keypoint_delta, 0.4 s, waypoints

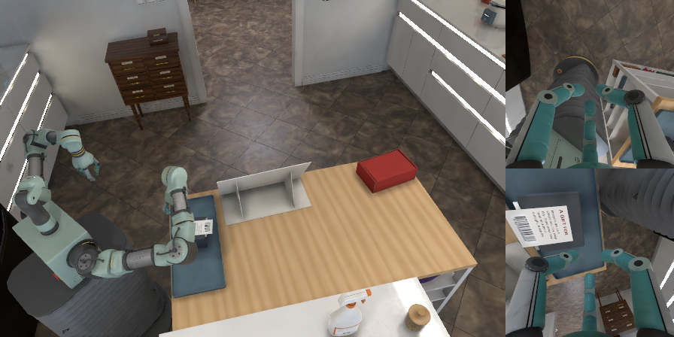R -417 1189 925, -19 98 11, -84 -22 50, 40, tips 0 -28 147, 24 14 147, -25 14 147. L -874 1195 1159, 0 100 0, 62 0 79, 22, tips 0 19 147, 16 -9 147, -16 -9 146. Base. Camera 1370, -6 72 69, 100 8 0

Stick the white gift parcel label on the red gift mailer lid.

R686548462415481545434445526t500500499i500500500m500500500 L500500499503499504498500497t500500500i501499500m500499500 B500500500
